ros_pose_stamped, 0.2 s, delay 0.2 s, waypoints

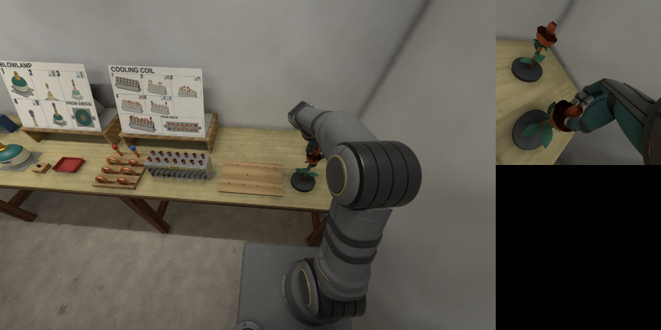R 493 -55 217, 0 0 -100, 25 -97 0, 25, tips 13 20 105, 20 59 106, 5 58 106. Camera 14 165 730, 61 5 -79, 8 -100 0
pose: {position: {x: 0.4928, y: -0.0553, z: 0.2170}, orientation: {x: 0.992, y: 0.128, z: 0.000, w: 0.001}}
gripper: {position: 0.0254}
thumb: {thumb_x: 0.0127, thumb_y: 0.0202, thumb_z: 0.1046}
index: {index_x: 0.0199, index_y: 0.0585, index_z: 0.1059}
middle: {middle_x: 0.0054, middle_y: 0.0580, middle_z: 0.1056}

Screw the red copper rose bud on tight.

pose: {position: {x: 0.4923, y: -0.0551, z: 0.2176}, orientation: {x: 0.846, y: 0.533, z: -0.003, w: 0.000}}
gripper: {position: 0.0250}
thumb: {thumb_x: 0.0119, thumb_y: 0.0204, thumb_z: 0.1046}
index: {index_x: 0.0209, index_y: 0.0582, index_z: 0.1059}
middle: {middle_x: 0.0054, middle_y: 0.0581, middle_z: 0.1056}
